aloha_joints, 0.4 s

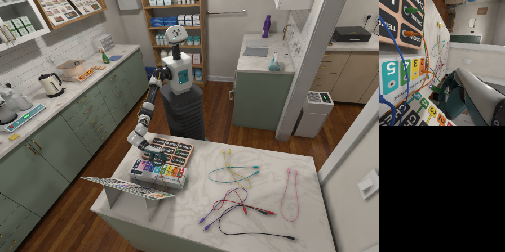R joints 44 41 71 72 -69 -105, 649 -476 1039, 76 -21 -62, 27 96 0, 0, tips 17 38 105, 19 53 107, 7 45 63, -10 42 56, -22 42 51. Torso joints 366. Base. Camera 1292 -550 1898, -67 30 -68, 48 87 -9
[0.765, 0.719, 1.237, 1.253, -1.212, -1.827, 0.00, 0.017, 0.038, 0.105, 0.019, 0.053, 0.107, 0.007, 0.045, 0.063, -0.010, 0.042, 0.056, -0.022, 0.042, 0.051, 0.366, 0.000, 0.000, 0.000]

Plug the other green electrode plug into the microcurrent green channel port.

[0.762, 0.715, 1.216, 1.262, -1.213, -1.853, 0.00, 0.019, 0.049, 0.100, 0.021, 0.044, 0.101, 0.007, 0.045, 0.063, -0.011, 0.042, 0.056, -0.021, 0.041, 0.051, 0.366, 0.000, 0.000, 0.000]
